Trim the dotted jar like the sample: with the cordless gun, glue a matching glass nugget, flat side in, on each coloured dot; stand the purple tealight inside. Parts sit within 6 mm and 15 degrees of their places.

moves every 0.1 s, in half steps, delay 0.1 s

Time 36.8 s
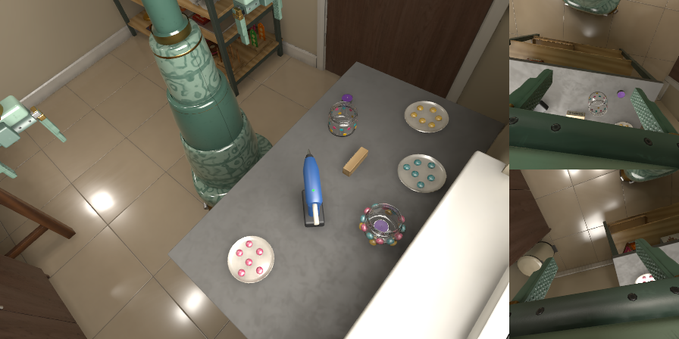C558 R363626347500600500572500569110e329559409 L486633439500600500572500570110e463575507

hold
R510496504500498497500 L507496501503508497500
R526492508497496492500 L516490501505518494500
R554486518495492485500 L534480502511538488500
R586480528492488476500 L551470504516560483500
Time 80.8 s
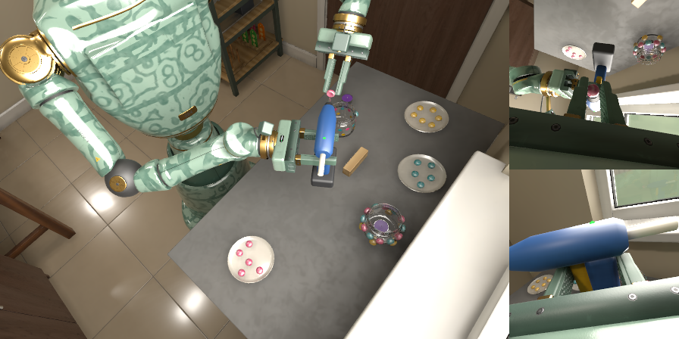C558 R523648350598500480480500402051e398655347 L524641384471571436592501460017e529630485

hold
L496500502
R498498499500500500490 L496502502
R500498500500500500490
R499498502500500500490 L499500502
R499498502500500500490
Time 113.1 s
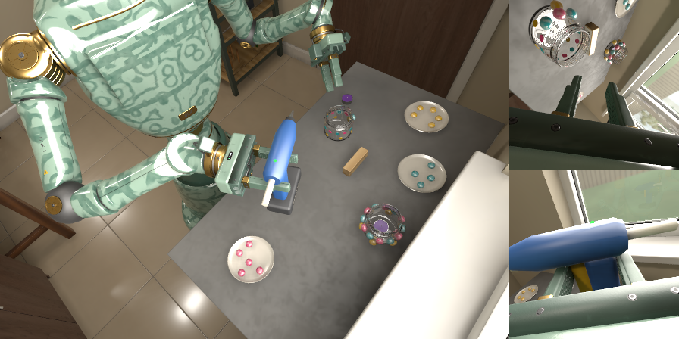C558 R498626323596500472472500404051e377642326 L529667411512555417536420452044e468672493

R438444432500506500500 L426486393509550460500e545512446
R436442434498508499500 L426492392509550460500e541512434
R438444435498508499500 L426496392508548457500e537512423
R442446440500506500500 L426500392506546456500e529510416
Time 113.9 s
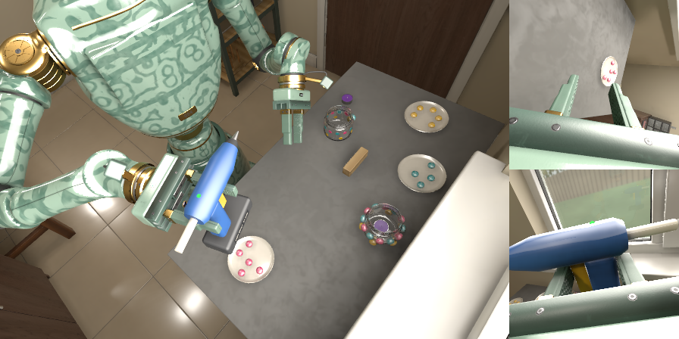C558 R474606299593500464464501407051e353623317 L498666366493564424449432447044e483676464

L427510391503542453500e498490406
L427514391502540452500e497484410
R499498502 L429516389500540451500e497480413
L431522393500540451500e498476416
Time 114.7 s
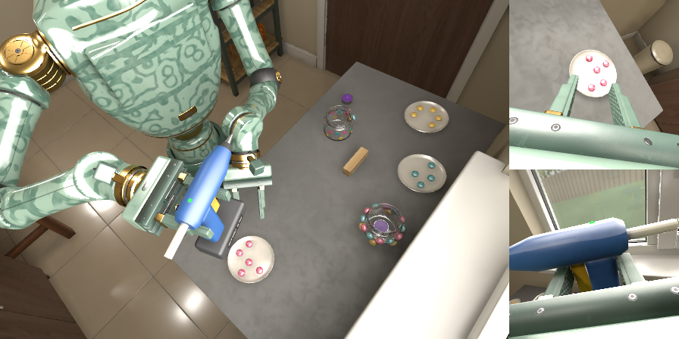C558 R473605297593500463463500407051e351621316 L471680324498571429401488491044e482669429

L477558470498514482500
L488538482498508489500
L493518493
hold
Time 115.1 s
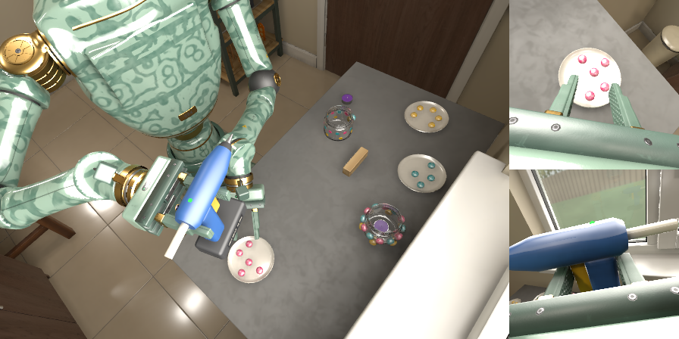C558 R473605297593500463463500407051e351621316 L467691318500571429400500499044e482667426

hold
L500498500
L500500500500502500480
L500506500
L500516500
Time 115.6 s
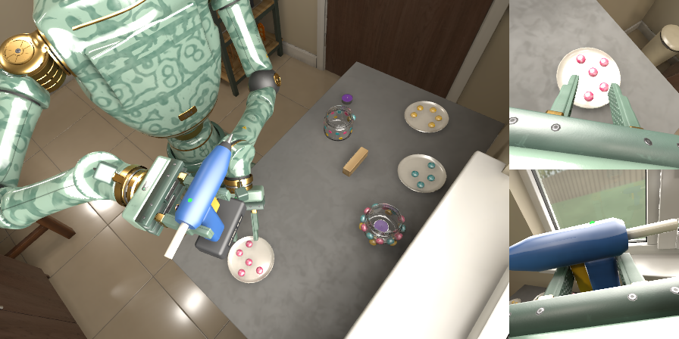C558 R473605297593500463463500407051e351621316 L467691317500570429400500500027e482667425

L500530500
L500540500
L499538502
L500534503
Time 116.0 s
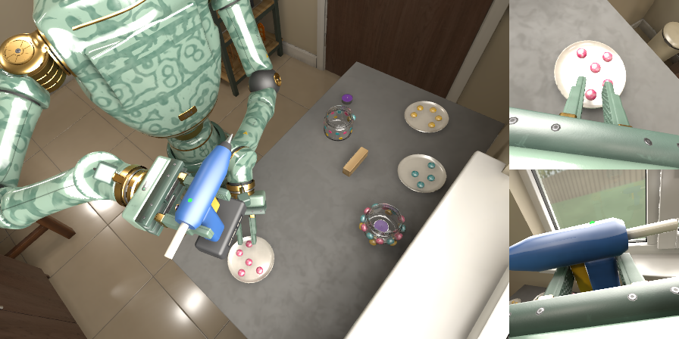C558 R473605297593500463463500407051e351621316 L467698317500571429400500500024e482668426

L499524502
L499514502
hold
hold
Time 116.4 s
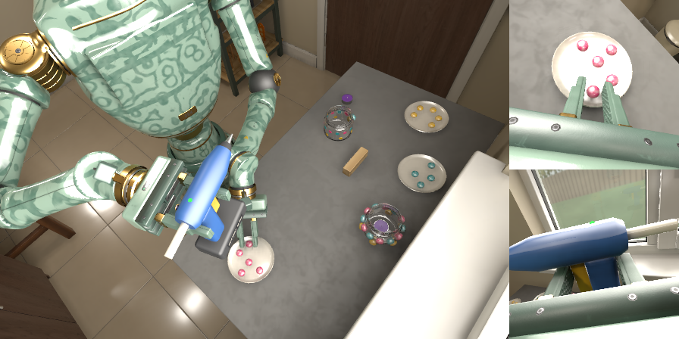C558 R473605297593500463463500407051e351621316 L467703317500570429400500500024e482668427

L500498500501500498491
hold
L499498502500500500500
hold
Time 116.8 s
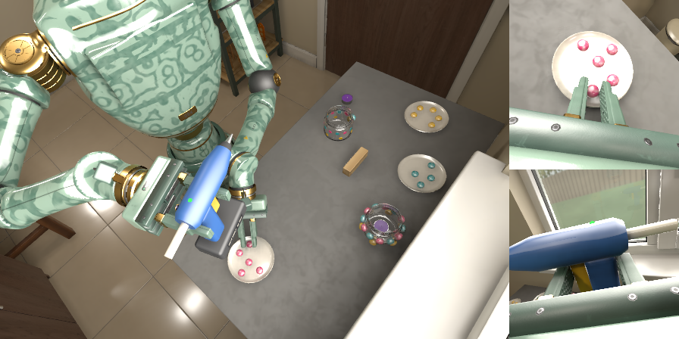C558 R473605297593500463463500407051e351621316 L467703317500571429400501500018e482668426

L499500502500500500497
L500500500500500500497
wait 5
L500500503
hold
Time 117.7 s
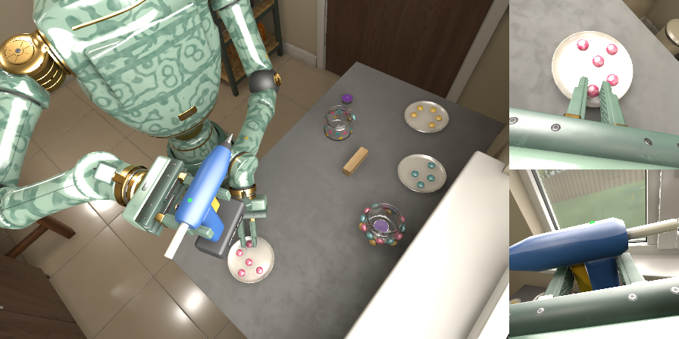C558 R473605297593500463463500407051e351621316 L467703317500571429400500500018e482668427

hold
hold
L499492502e493502500
L499480502
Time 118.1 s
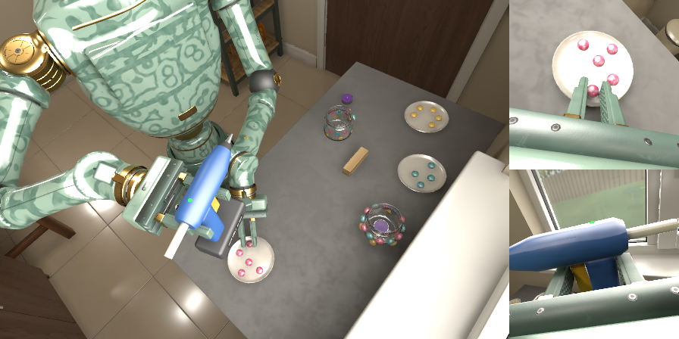C558 R473605297593500463463500407051e351621316 L467703317500571429400500500018e482668427

L502456504501496506500
L509434509501488513500
L515418518501480523500
L522412528503474531500e488506504
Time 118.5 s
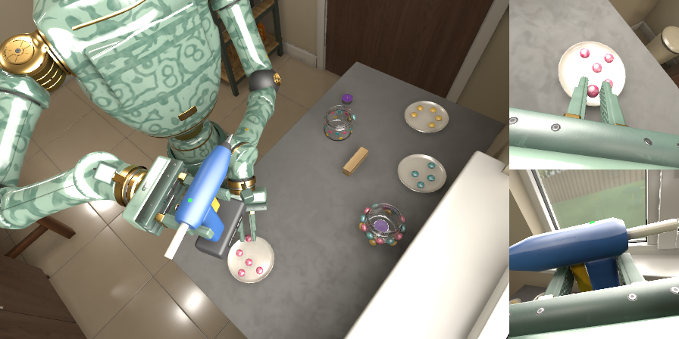C558 R473605297593500463463500407051e351621316 L468693319499571430400494495018e481668427

L530420538504468537500
L536434547505462542500
L541450553505458545500
R500498503 L545464558506458548500
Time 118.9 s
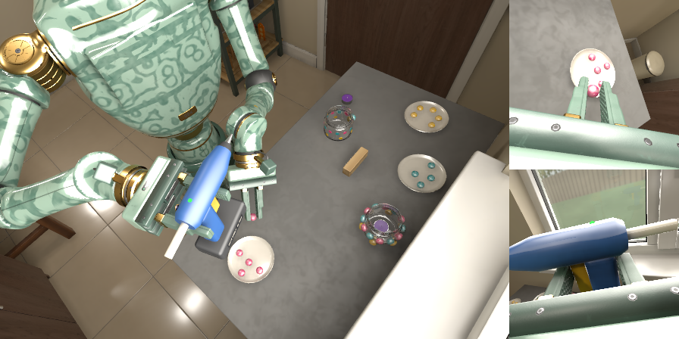C558 R473605297593500463463500407051e351621316 L475677327496572431410467471018e479670429

R505502506 L546468559506458548500e476514517
R512508514 L546468559507460546500e475510512
R522516525500498500500 L546470559507460546500e478506507
R533524537500496500500 L546470559507458546500e482502502
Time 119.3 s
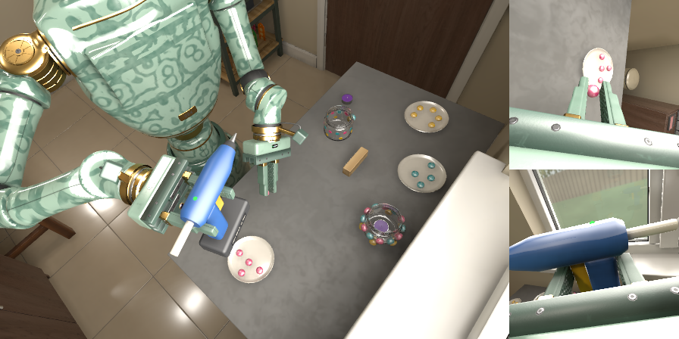C558 R475607299593500463463500407051e352622316 L485670340491573432439442446018e474673433

R545538551500494500500 L546470559510458546500e489500495
R554544559500494500500 L545468558510458546500e497498491
R559550563500494500500 L546468556510460546500
R561550567500494500500 L546468556510460546500
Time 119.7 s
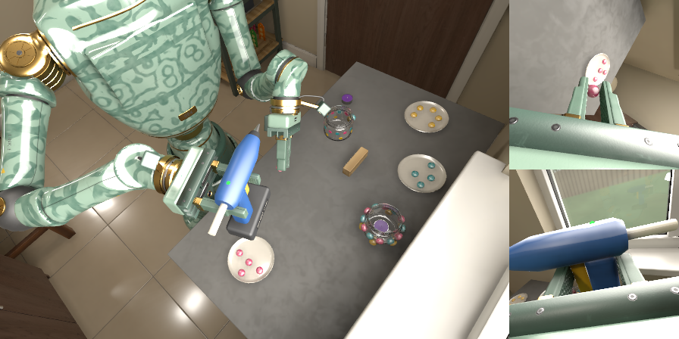C558 R485615310594500467467500406051e361629318 L494663352487573433479432430018e472673433

R563552571500494500500 L546468559510458546500e577494537
R563552571500494500500 L546468559511458547500e614488570
R563552571500492500500 L547470562511460547500e614480577
R562552568500492500500 L546468559511460547500e594476568
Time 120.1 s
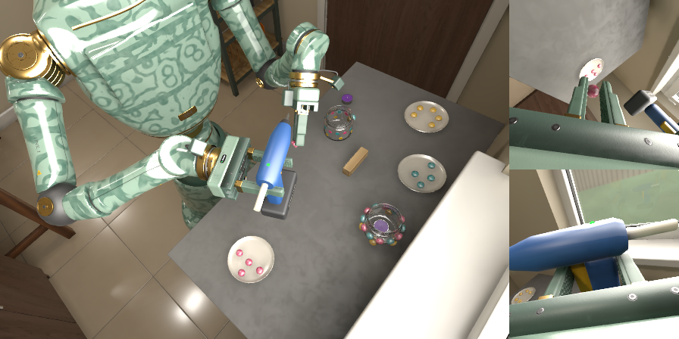C558 R499627324596500471471500404051e375640324 L504657364483573434524438425018e486672440

R561552567501492498500 L545466558511460547500e579472565
R560552568501494498500 L545468558512460545500e571466566
R560550568500494500500 L545468561514460546500e565464567
R556546563500494500500 L546468559514462546500e558460567
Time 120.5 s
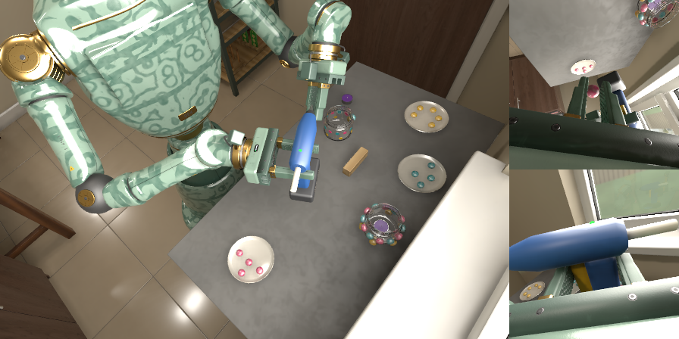C558 R512638338597499476476500403051e387649334 L514650376479572434563459434018e504666454

R547540552500494500500 L544468555512462545500e549458566
R535532541 L541470550515464542500e541460560
R524520529502496501500 L530474538512470535500e532464545
R515512518 L519480518509476526500
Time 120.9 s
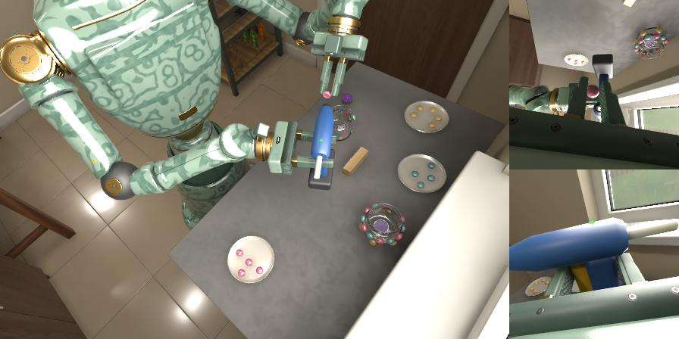C558 R522646348598499480480500402051e397654345 L523643388473571435587489452018e515657468

R506504509 L503488495506486516500
L493494478503494507500
L490496479500498503500
L491498484
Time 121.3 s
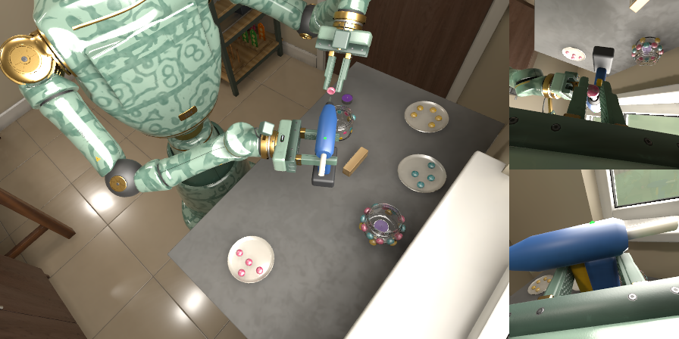C558 R523648350598500480480501402051e399655347 L524641386472571435592500460018e519653470

hold
hold
hold
L501498498
R498498499500500500490 L504498498
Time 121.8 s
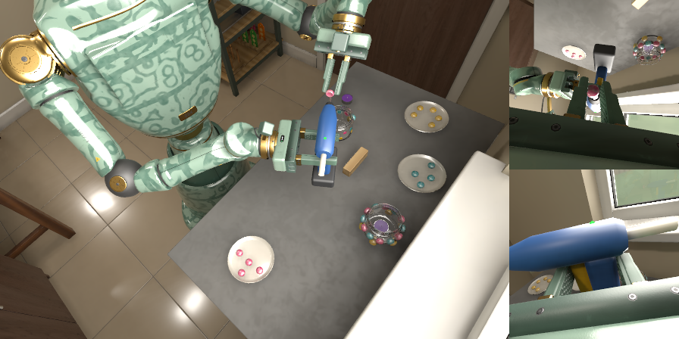C558 R523648350598500480480500402051e399655347 L524641385472571435592500460018e519653468

R500498500500500500490 L503498500
R499498502500500500490
R499498502500500500490
hold
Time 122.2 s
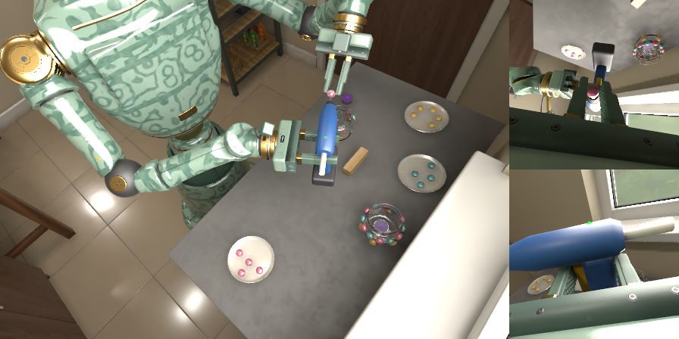C558 R523648350598500480480500402045e399654346 L524641384472571435592500460018e519653468

hold
R499496502
hold
hold
hold
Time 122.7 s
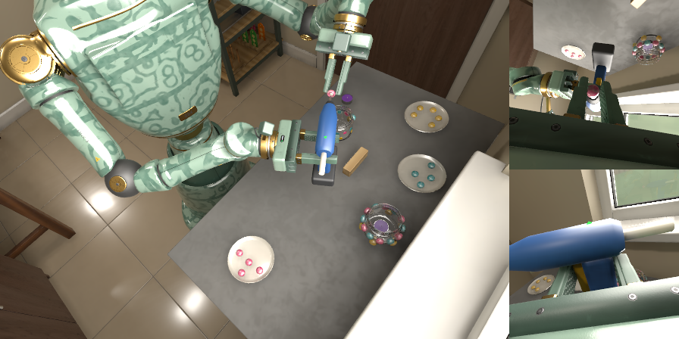C558 R523648350598500480480500402044e399654346 L524641384472571435592500460018e519653468

hold
R497500500500500500510 L501500508
R497500500498500499504 L503502517499498502500
R499498502 L506514533499494512500
R500496500500500500500 L505530549500488522500e465528544
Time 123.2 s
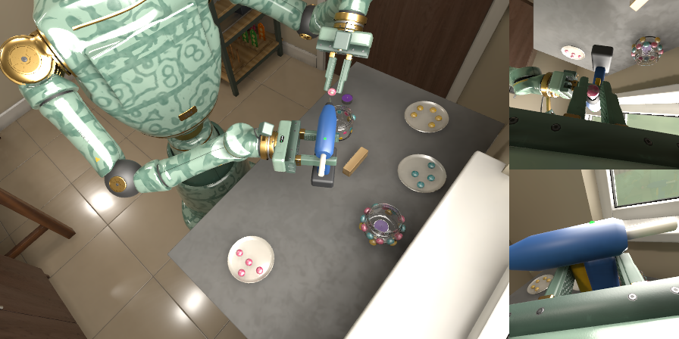C558 R523648350598500480480500402050e398655346 L525642387471570434592501461018e519653469

L504552564498480535500e437544556
R499498502 L500570573498472545500e417552564
L498582579502466550500e407548564
R499498502 L498588579503464551500e401542558
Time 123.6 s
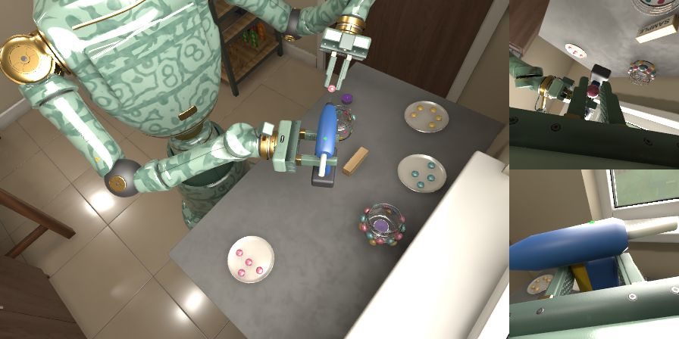C558 R523648350598500481481500402050e398654346 L526654401465560428594527477018e506662481

L500590580505460549500e401532551
L500590580508458547500e404524543
L500584573510460541500
L501574564509464536500
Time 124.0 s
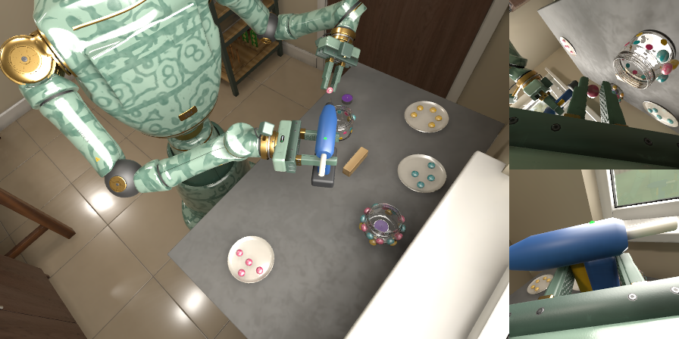C558 R523648350598500481481500402050e399654346 L526673417468551420581559504018e486669492

L500556549509474526500
L500536532506484516500
L500516514503492507500
hold
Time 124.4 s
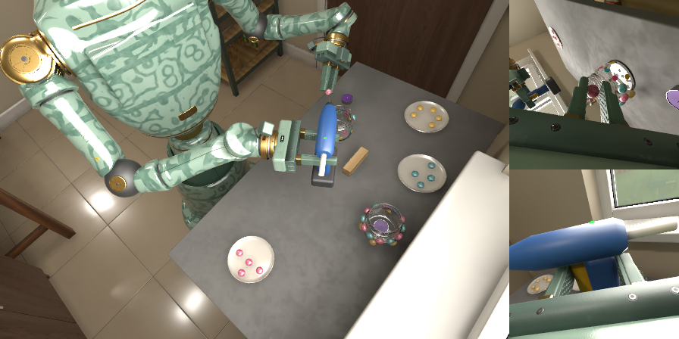C558 R523648350598500481481500402050e399654346 L527683426473550418568571520018e475670497

hold
hold
hold
L500510497
L500524493e493512478
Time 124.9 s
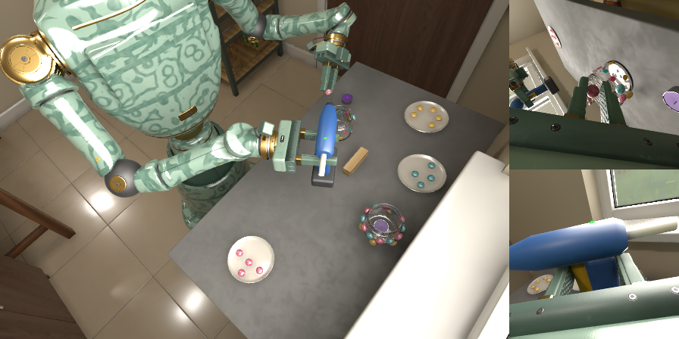C558 R523648350598500480480500402050e399654346 L527683426473550418568570521018e474670497

L500542486500498500500e490518466
L502552480e490518462
L504550476e496516461
L506538475e501512464
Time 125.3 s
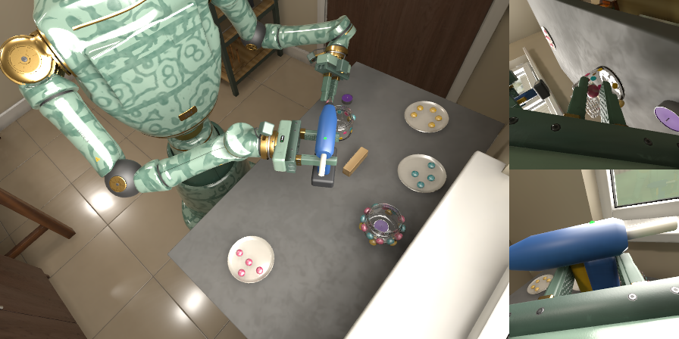C558 R523648350598500480480500402050e399654346 L527693423474549417567571521018e473673491

L506520477e506508475
L505508482e507504483
L504500488e505502489
L503498492
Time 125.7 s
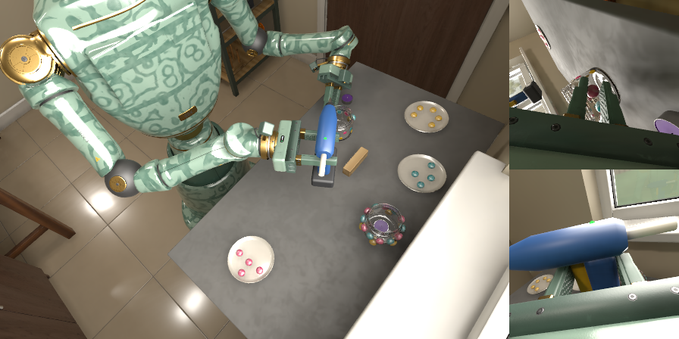C558 R523648350598500480480500402050e399654346 L529697418474550417568571521018e473675485

L502498494
L501498496
L501498496
L501498496500500500510
